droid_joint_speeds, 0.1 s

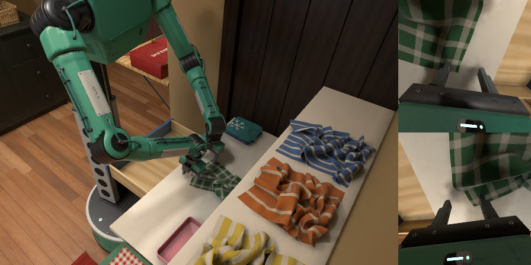R joints 39 22 -89 76 52 -65 -14, 442 -89 806, -11 2 -99, 96 -24 -11, 60. L joints 25 11 -60 68 32 -80 -57, 469 59 805, -11 3 -99, -96 24 12, 60. Torso joints 925. Base. Camera 810 -865 1812, -30 69 -66, 91 42 3

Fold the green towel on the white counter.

[-0.01, -0.01, 0.00, -0.02, 0.00, 0.01, -0.01, 0.45, 0.00, 0.00, 0.00, -0.03, 0.00, 0.02, -0.01, 0.45, -0.001, 0.000, 0.000, 0.00]
